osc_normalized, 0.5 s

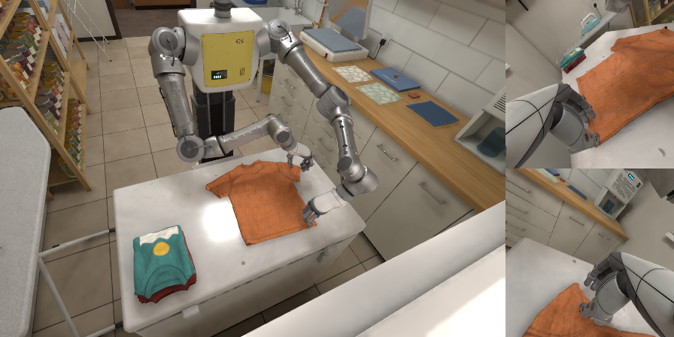R 508 181 66, 1 3 -100, 35 94 3, 33, tips 15 26 134, 25 75 135, 7 75 135, -11 76 132. L 747 106 56, 0 -4 -100, 7 100 -4, 27, tips 15 -29 134, 25 -72 135, 7 -72 135, -11 -73 131. Base. Camera 1050 -355 829, -58 33 -74, 41 91 9

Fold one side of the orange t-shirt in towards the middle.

[-0.006, 0.006, -0.100, -0.001, 0.001, 0.014, 0.37, 0.000, 0.000, 0.000, 0.000, 0.000, 0.000, 0.000, 0.000, 0.000, 0.000, 0.000, 0.000, 0.010, 0.004, -0.076, 0.012, 0.003, -0.001, 0.47, 0.000, 0.000, 0.000, 0.000, 0.000, 0.000, 0.000, 0.000, 0.000, 0.000, 0.000, 0.000, 0.000, 0.000, 0.000]
